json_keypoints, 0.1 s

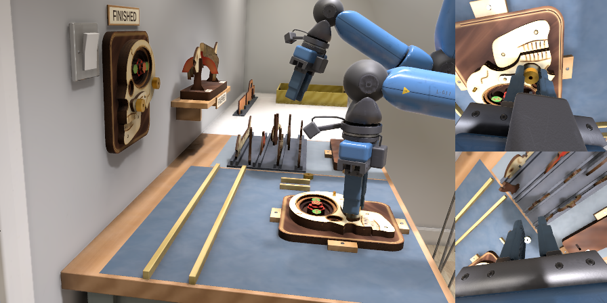R 487 -199 196, 31 1 -95, -46 -87 -16, 24. L 357 222 59, 0 0 -100, 32 95 0, 24. Camera 454 1082 371, 15 -95 -25, -99 -17 3
{"right": {"points": [449.6, -200.4, 309.6, 497.0, -179.7, 199.1, 477.1, -217.9, 192.0]}, "left": {"points": [357.1, 221.8, 178.9, 363.7, 242.5, 58.9, 349.6, 201.0, 58.9]}}

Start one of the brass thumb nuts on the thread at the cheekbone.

{"right": {"points": [449.5, -200.5, 309.6, 497.0, -179.8, 199.2, 477.0, -218.0, 192.1]}, "left": {"points": [357.0, 221.7, 176.3, 363.1, 240.6, 56.2, 350.3, 202.9, 56.3]}}
